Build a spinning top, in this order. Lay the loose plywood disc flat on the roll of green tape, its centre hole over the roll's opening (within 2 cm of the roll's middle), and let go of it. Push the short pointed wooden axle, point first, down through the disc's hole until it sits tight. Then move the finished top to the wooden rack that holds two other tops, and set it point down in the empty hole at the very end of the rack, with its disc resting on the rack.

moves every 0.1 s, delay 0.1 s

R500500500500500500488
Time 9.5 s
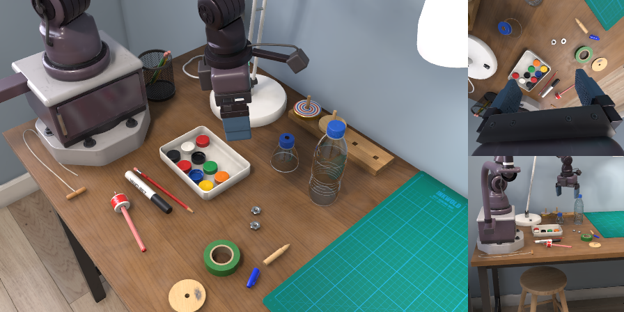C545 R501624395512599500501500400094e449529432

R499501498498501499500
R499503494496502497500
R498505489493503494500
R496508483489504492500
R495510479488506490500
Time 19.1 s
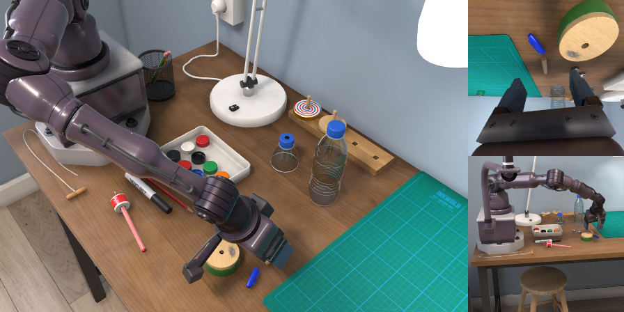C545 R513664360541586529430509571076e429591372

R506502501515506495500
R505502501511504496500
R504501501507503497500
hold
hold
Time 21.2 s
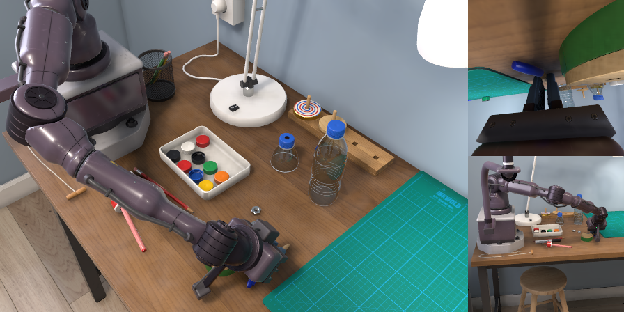C545 R517674362549577541436500577009e432605373

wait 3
R499496500
R499490500499499500500
R497485500495497502500
R494483500492494505500
R492485500489492506500
R491487500487491507500
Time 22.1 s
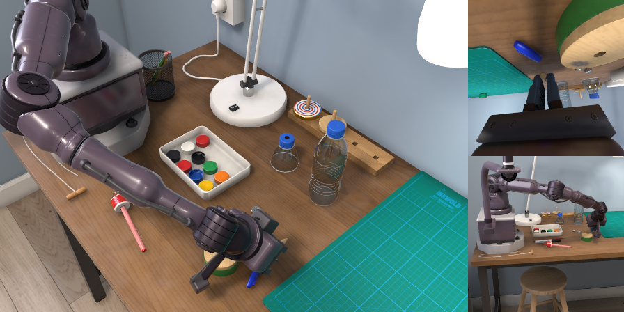C545 R515667362543583537431504572009e431595372

R490489500486490507500
R489490500485490506500
R490491500485490506500
R490492500486490506500
R491493500486489506500
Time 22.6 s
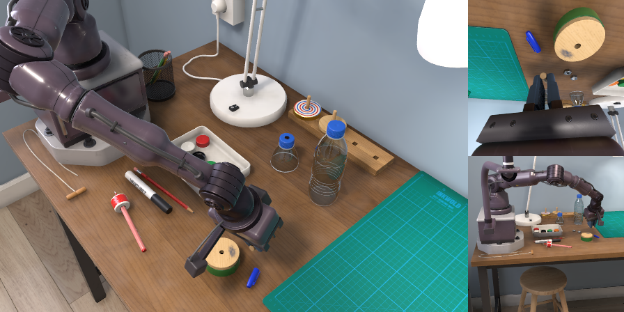C545 R509661362527595518418512556009e433580375

R491494500485489506500
R490494501485490505500
R491495501486490504500
R491496500486490505500e505481509
R491496500485490505500e506481510
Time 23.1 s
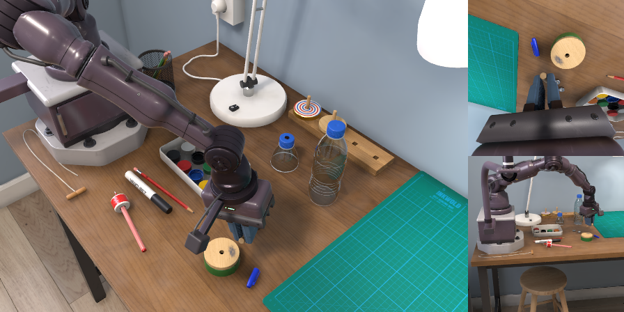C545 R504658362516599495407516534009e436567380

R492497500485490504500
R492498500485490504500
R493498500485490504500
R493498500485490503500
R493498500485490503500
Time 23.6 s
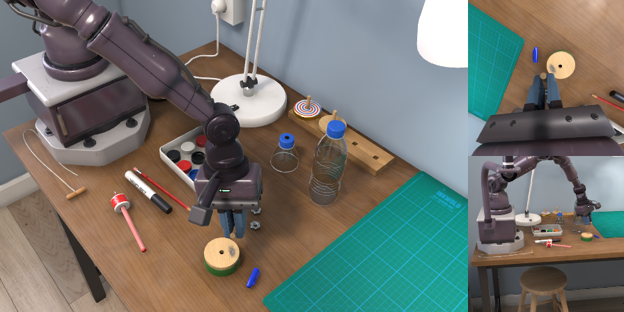C545 R499657362511594469402515510009e441557387

R493499500484490503500
R494500500484490503500
R494500500484491503500
R495500500484491502500
R496500500484491502500
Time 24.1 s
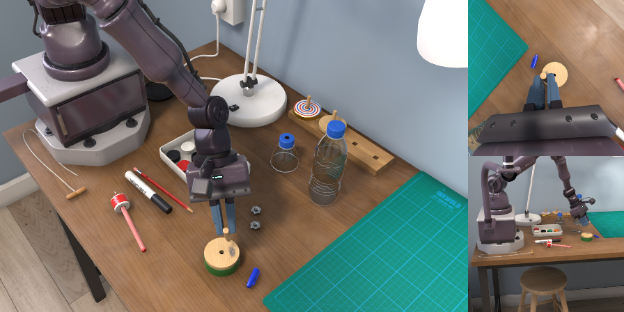C545 R496656362515582444401509487009e447555390

R496500499484491502500
R496500499485491502500
R497500500488493501500
R499500500492496501500
hold
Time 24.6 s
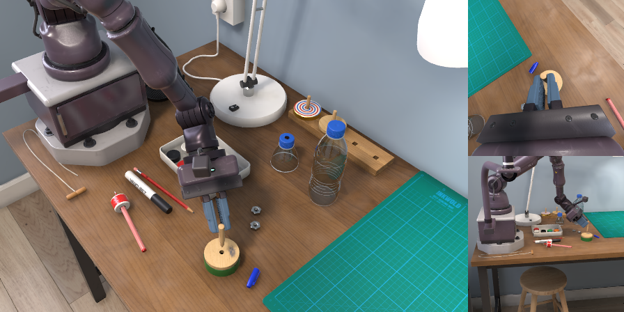C545 R494656362522565428404501471009e450558390

hold
R500500500500500500500
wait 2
R500503500
R500507500
R500510500
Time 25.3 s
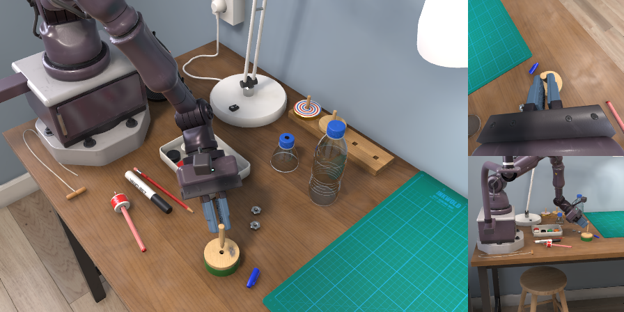C545 R494658362523564427404500470009e450559389

R500513500
R500514500
R500513500
R500511500
R500510500
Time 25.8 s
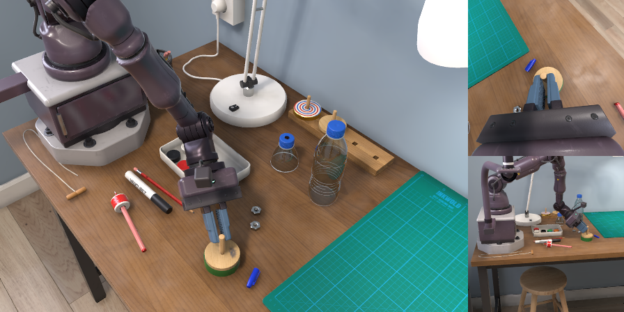C545 R494665362523564427404500470009e452566386

R500507500
R499508501
R499508501
hold
hold
R499505501
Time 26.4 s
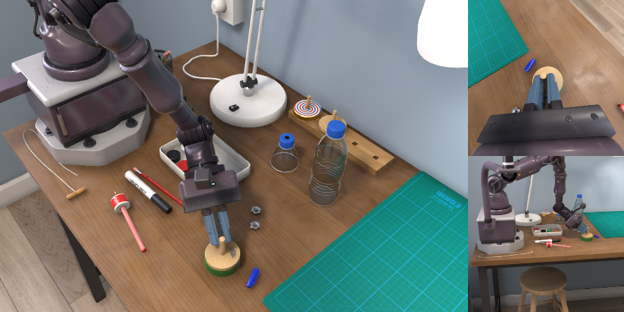C545 R494665362523562425404500471009e453567386

R499501501
R500493501
R500485500
R500484499
R500487500
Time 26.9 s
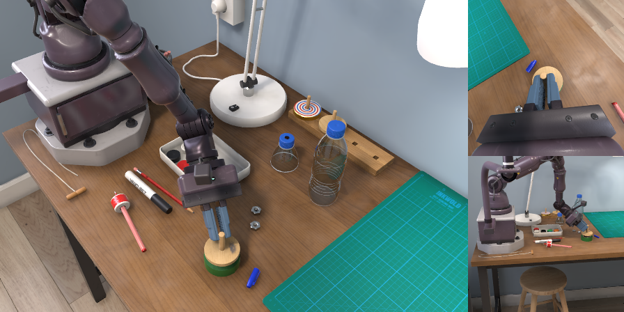C545 R494661362523564427405500470009e451562388

R500492500
hold
hold
hold
R502496507500497500500
R505492516501494500500
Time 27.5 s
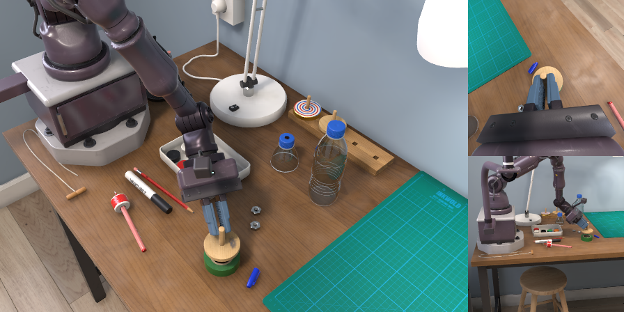C545 R494658363524564427405500469009e450559389

R510486528501490500500
R514482537501486501500
R518481542502484501500
R521482544502484500500
R523484544501484500500
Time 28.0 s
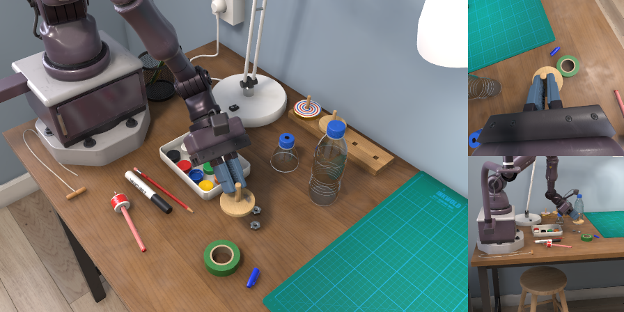C545 R502649383541566437416500446009e451550397

R526486543501484500500
R529489542501484500500
R532492541501484500500
R535494539501484500500
R537497537501484500500
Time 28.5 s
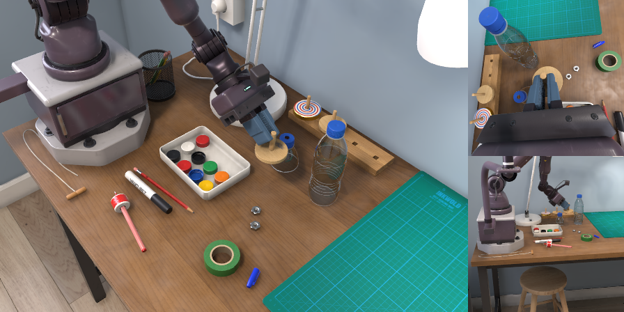C545 R519643406558567454437501423009e458547405

R539501534500483500500
R541504530500483499500
R543509525500484499500
R545513519500484500500
R544517512499484500500
